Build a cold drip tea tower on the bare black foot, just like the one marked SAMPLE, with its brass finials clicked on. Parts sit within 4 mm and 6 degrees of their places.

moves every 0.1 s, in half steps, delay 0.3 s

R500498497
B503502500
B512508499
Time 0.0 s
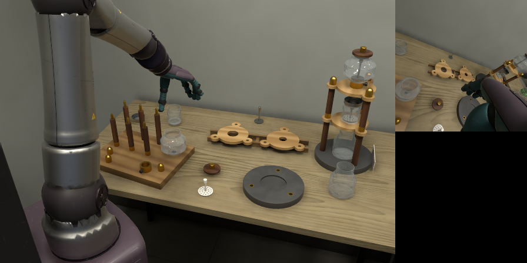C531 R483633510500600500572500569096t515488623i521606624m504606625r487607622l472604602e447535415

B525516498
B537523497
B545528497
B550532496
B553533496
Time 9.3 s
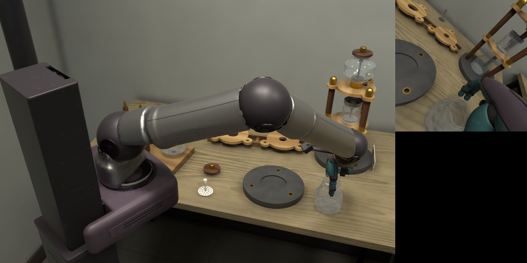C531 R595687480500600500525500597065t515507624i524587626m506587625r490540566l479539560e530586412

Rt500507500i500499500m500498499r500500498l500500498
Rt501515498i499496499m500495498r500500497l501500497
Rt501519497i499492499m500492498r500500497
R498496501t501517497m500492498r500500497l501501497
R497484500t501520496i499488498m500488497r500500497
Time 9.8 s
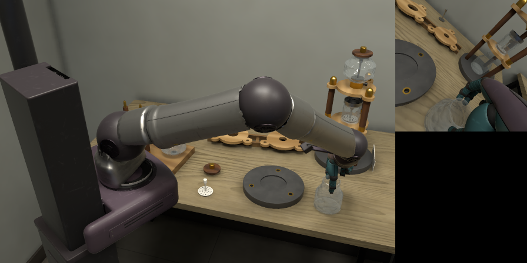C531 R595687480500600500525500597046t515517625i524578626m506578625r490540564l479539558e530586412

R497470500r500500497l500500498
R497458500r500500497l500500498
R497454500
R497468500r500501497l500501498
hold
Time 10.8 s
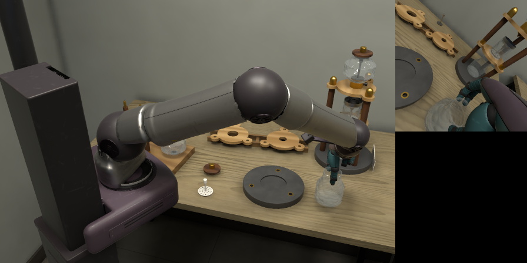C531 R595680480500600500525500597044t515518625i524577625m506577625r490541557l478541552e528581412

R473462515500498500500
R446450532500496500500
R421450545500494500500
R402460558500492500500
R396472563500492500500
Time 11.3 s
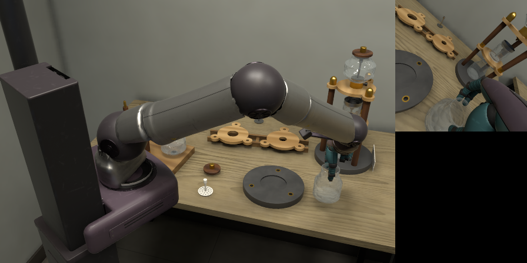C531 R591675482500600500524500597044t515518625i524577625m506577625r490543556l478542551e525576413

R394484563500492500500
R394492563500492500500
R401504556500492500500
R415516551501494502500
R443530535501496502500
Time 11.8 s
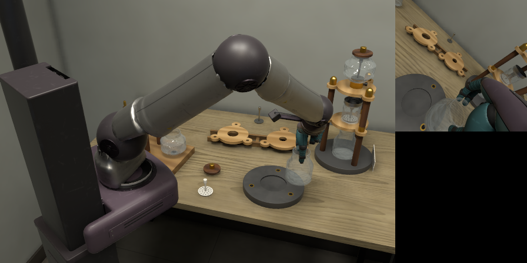C531 R567669497501600500518500598044t515518625i524577625m506577625r490543556l478542551e518565417

R469536518
R487540506
R496536501
R497524500
hold
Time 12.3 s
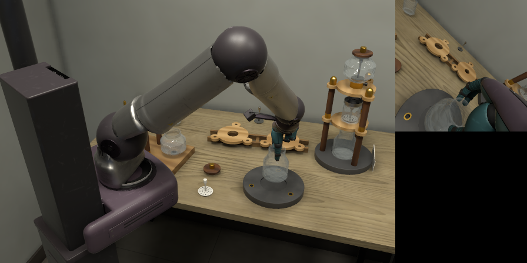C531 R558676503500600500516500599044t515518625i524577625m506577625r490543556l478542551e520565420

hold
hold
R496504498500500497500
R495510497
R495514497500500497500
R496514498
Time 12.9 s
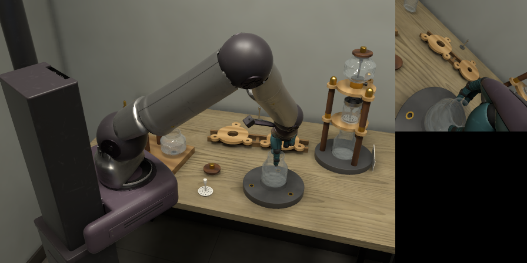C531 R557679503500600500516500599044t515518625i524577625m506577625r490543556l478542551e522567420

R497514500
R497514500
R499510498
hold
hold
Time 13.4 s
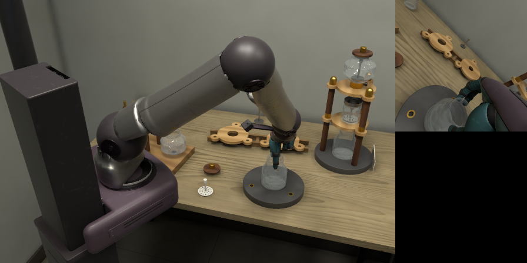C531 R557682503501600501516499599044t515518625i524577625m506577625r490543556l478542551e523569420

Rt501515497i499492499m500492498
R499502498t500505500i500497500m500497500
Rt500499500i500501500m500501500
Rt500497500i500503500m500503500
Rt500495500i500505500m500505500
Rt500491500i500509500m500508500r500498504l500499504
Rt500493500i500505500m500506500r500499503l500499503
R497498500t500497500m500503500r500498506l501498505
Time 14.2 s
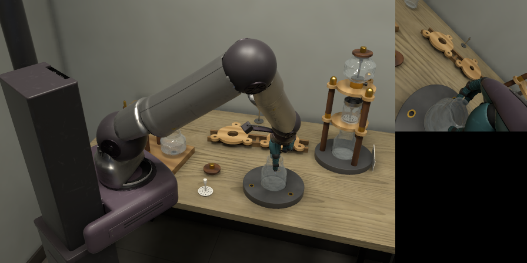C531 R557683502501600501516499599051t515514625i524581625m506580625r490543556l478542551e524570420

R497494500i500499500r500500504l500500503
R497472500r500500504l500500503
R497450500t500506500i500494500m500494500r500499504l501499504
R488436505500498500500t500511500i500488500m500488500l501499503
R475434513500496500500t500506500i500493500m500492500
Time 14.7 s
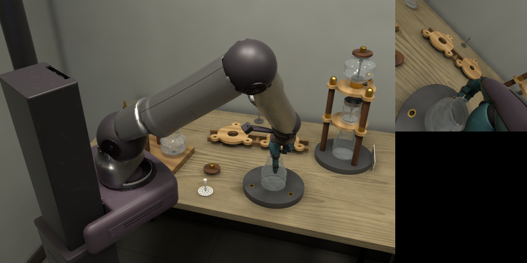C531 R557683502501600501516499599062t515508625i524586625m506586625r490541562l478540556e523569420

R447440534500490500500t500505499m500498499
R423446548500484500500t500503500i500497500m500497500
R401454562500478500500t500503500
R392460567500476500500t500504500m500497500
R389466570500474500500t501513498i499493499m500493499r500500498l500500498
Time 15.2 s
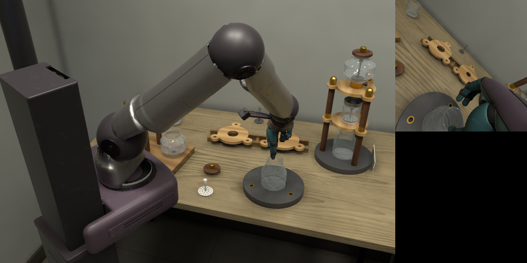C531 R550669507502600501511499599043t515518624i524576626m506576625r490540566l479539559e516560422

R389470570500472500500t500501500i500499500m500499500r500500501l500500501
R389474570500470500500t500497500i500501500m500501500r500500501l500500501
R389476570500468500500
R387478571500466503500
R386480569500466503500i500501500m500501500
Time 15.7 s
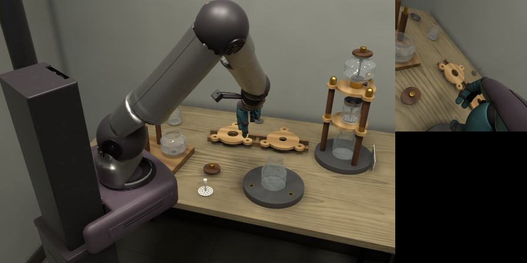C531 R529662521502600501493500600031t515525624i523571625m506571625r490540566l479539559e511553431

R386480569500468503500
R386482569500468500500
R389484570500468500500
R387486571500470500500
R387490571501472502500
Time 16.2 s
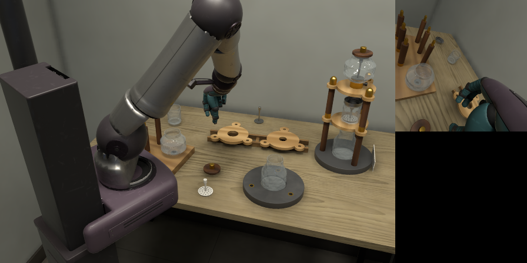C531 R504658536501600500469500595038t515521624i524573625m506573625r490540566l478539560e509551444

R386492569501472502500
R386496569501474502500
R390498568500476500500
R398506562500482500500
R411514553500486500500
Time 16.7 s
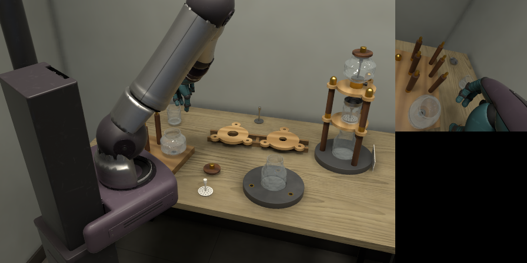C531 R478656554500600500447500585038t515521624i524573625m506574625r490540566l478539560e506551462

R440526534503492500500
R469532518
R490526503
hold
hold
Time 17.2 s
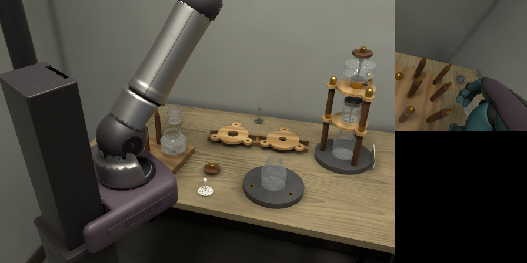C531 R461660565501600500439500579038t515521624i524573625m506574625r490540566l478539560e502555478

R500498497500500500500
hold
hold
hold
hold
hold
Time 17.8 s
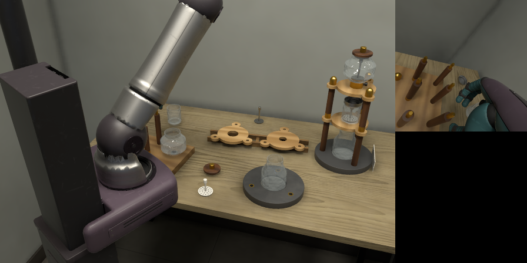C531 R460662565500600500439500579038t515521624i524573625m506574625r490540566l478539560e503555479

R502498496
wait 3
R498516494
R498534494
R498550494
R499552496
R499550496
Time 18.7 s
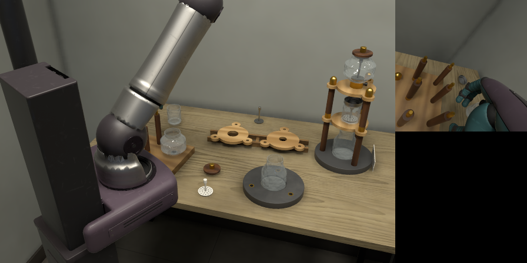C531 R461663564500600500439500579038t515521624i524573625m506574625r490540566l478539560e503557480

R499544496
R500528497
hold
hold
Rt500505500i500494500m500494500
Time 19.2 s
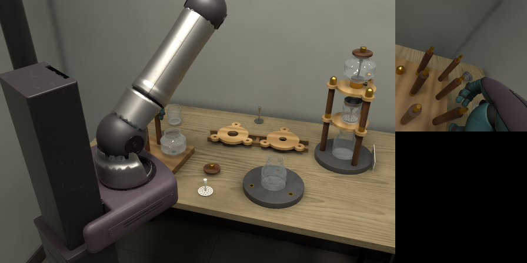C531 R460674564500600500439500579038t515521624i524573625m506574625r490540566l478539560e506562485

Rt500511500i500488500m500488500
Rt500511500i500488500m500488500
Rt500510500i500489500m500489500
Rt500503500i500494500m500495500
Rt500501499i500499499m500499499
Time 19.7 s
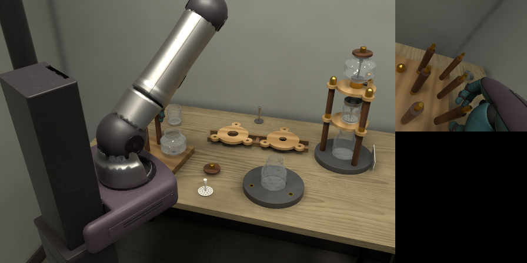C531 R460675564500600500439500579019t515530624i524563626m506563625r490540566l478539560e506562485

R500500497t501508497i499498498m500497497r500500498l501500498
Rt501515495i498495498m500494497r500500497l501500497
R499496498t501515495i498493498m500493497r500500497
R499482498t501515495i499492497m499492497r500500497l501500497
R499464498r500500497
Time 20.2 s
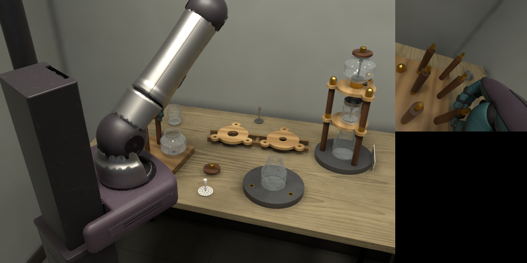C531 R460675564500600500439500579013t515532624i524560625m506560625r490540565l479539559e506562485

R500452497r500500497l500500498
R500450497t501509498i499495499m500495499r500500497l500500498
R500464497l500500498
Rm500495498r500501497l500501498
Rl500501498
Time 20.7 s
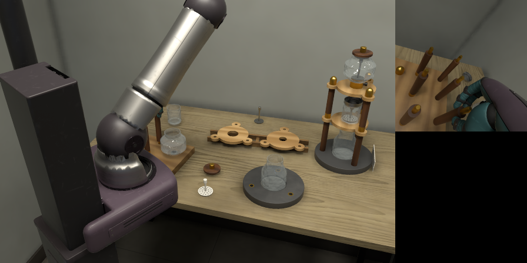C531 R460669564500600500439500579012t515533623i524559625m505560625r490540560l479539555e504559482

hold
hold
R500472497t500510497r499501499l500501499
R500446497
R506430498
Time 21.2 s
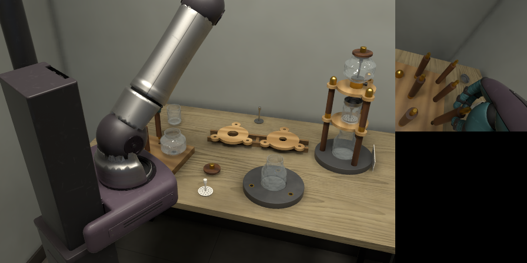C531 R460666564500600500439500579012t516532624i524559625m506559625r490541557l479540552e504558481

R514434498r500502499l500501500e486472467
R544444505
R576454510
R607464510
R623472504
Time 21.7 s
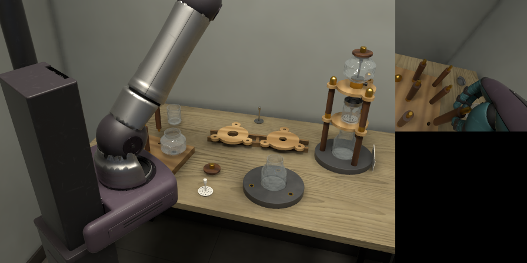C531 R462655564501600500439500579012t515532624i524559625m506559625r490542556l478542551e502552474

R630478496
R632482489500502500500
R631486482
R630488475
R629492468499502498500
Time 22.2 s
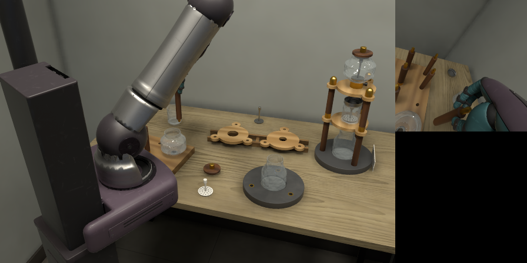C531 R485649566500600500439500579012t515532624i524559625m506559625r490543556l478542551e511556467

R627494459
R624496451
R621496446500502500500
R619498440
R615502432
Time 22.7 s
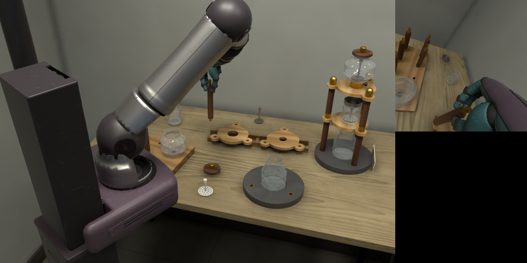C531 R516647559501600500440500580012t515532624i524559625m506560625r490543556l478542551e519561458

R610504426499502498500
R605506420
R600508414
R596512409
R590516404500502500500
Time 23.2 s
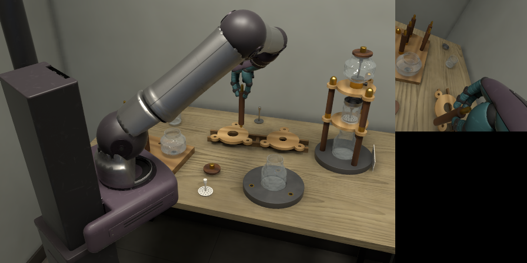C531 R539647546501600500441500581012t515532624i524559625m506560625r490543556l478542551e525566449

R581520404
R562526415
R544532434
R522548461
R509562482
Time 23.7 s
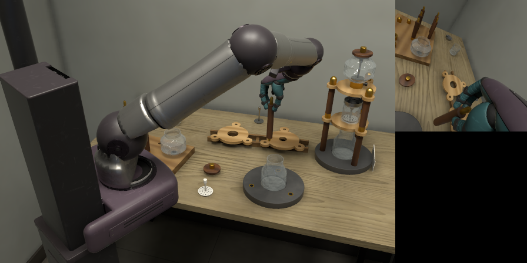C531 R559651526501600500442500581012t515532624i524559625m506560625r490543556l478542551e528571438

R501566494
R497562500
R497552500
R497542500
R499526498
